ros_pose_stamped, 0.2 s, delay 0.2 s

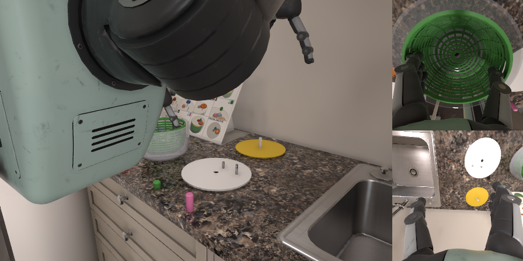R 538 -115 348, 0 0 -100, 0 100 0, 126, tips 0 -75 145, 23 74 147, 0 74 147, -23 74 147. L 517 289 97, 0 1 -100, 9 -100 0, 126, tips 0 72 146, 23 -73 147, 0 -74 147, -23 -72 147. Base. Camera -120 -399 386, 73 61 -31, 63 -77 -2
right_pose: {position: {x: 0.5379, y: -0.1150, z: 0.3481}, orientation: {x: 0.000, y: -1.000, z: 0.001, w: 0.001}}
right_gripper: {position: 0.1261}
right_thumb: {thumb_x: 0.0000, thumb_y: -0.0753, thumb_z: 0.1451}
right_index: {index_x: 0.0230, index_y: 0.0736, index_z: 0.1467}
right_middle: {middle_x: 0.0000, middle_y: 0.0736, middle_z: 0.1467}
right_ring: {ring_x: -0.0230, ring_y: 0.0736, ring_z: 0.1467}
left_pose: {position: {x: 0.5167, y: 0.2885, z: 0.0973}, orientation: {x: -0.999, y: -0.046, z: -0.002, w: 0.003}}
left_gripper: {position: 0.1261}
left_thumb: {thumb_x: 0.0000, thumb_y: 0.0723, thumb_z: 0.1459}
left_index: {index_x: 0.0230, index_y: -0.0727, index_z: 0.1472}
left_middle: {middle_x: 0.0000, middle_y: -0.0741, middle_z: 0.1465}
left_ring: {ring_x: -0.0230, ring_y: -0.0719, ring_z: 0.1472}
base: {forward: 0.0000, left: 0.0000, turn_left: 0.000}

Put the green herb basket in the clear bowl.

right_pose: {position: {x: 0.5378, y: -0.1148, z: 0.3482}, orientation: {x: 0.000, y: -1.000, z: 0.001, w: 0.001}}
left_pose: {position: {x: 0.5167, y: 0.2887, z: 0.0939}, orientation: {x: -0.999, y: -0.046, z: -0.004, w: 0.001}}
left_thumb: {thumb_x: 0.0000, thumb_y: 0.0892, thumb_z: 0.1373}
left_index: {index_x: 0.0230, index_y: -0.0839, index_z: 0.1418}
left_middle: {middle_x: 0.0000, middle_y: -0.0741, middle_z: 0.1466}
left_ring: {ring_x: -0.0230, ring_y: -0.0889, ring_z: 0.1392}
base: {forward: 0.0000, left: -0.0001, turn_left: 0.000}
